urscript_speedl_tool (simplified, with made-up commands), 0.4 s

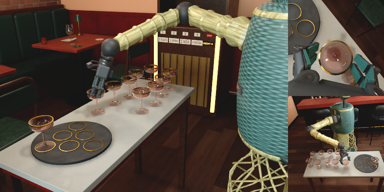R -246 502 1293, -36 93 -3, -10 0 100, 100. Base. Camera 621, -1 38 92, 100 2 0

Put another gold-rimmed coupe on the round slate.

speedl(in_tool([-0.003, 0.000, 0.022, 0.00, 0.00, 0.00]), a=5)
rq_move(30)
set_base([0.000, 0.000, 0.000])
